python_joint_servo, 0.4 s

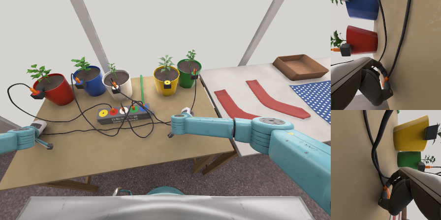R joints 57 17 -94 85 4 -94 60, 498 -157 1, 8 -64 -77, 99 12 0, 2, tips 18 35 106, 19 59 108, 6 45 63. L joints 60 75 -104 82 1 -42 72, 409 648 4, -7 64 -77, -99 -12 0, 2, tips 17 -34 106, 22 -58 108, 7 -45 62. Torso joints 326. Base. Head 0 54. Camera 134 -1 592, 59 0 -81, 0 -100 0
right.servo_j([1.001, 0.298, -1.636, 1.479, 0.068, -1.633, 1.051])
right.gripper.move(0.002)
right.move_thumb(0.018, 0.035, 0.106)
right.move_index(0.019, 0.059, 0.108)
right.move_middle(0.006, 0.045, 0.063)
left.servo_j([1.045, 1.311, -1.819, 1.425, 0.021, -0.726, 1.264])
left.gripper.move(0.002)
left.move_thumb(0.017, -0.034, 0.106)
left.move_index(0.022, -0.058, 0.108)
left.move_middle(0.007, -0.045, 0.062)
torso.move(0.326)
base.move(0.000, 0.000, 0.000)
head.move(0.000, 0.941)

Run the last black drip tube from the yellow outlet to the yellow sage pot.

right.servo_j([0.999, 0.296, -1.637, 1.473, 0.071, -1.631, 1.049])
right.gripper.move(0.000)
right.move_thumb(0.020, 0.049, 0.098)
right.move_index(0.021, 0.044, 0.099)
left.servo_j([1.045, 1.302, -1.821, 1.416, 0.029, -0.731, 1.257])
left.gripper.move(0.000)
left.move_thumb(0.019, -0.048, 0.099)
left.move_index(0.021, -0.043, 0.098)
left.move_middle(0.007, -0.045, 0.063)
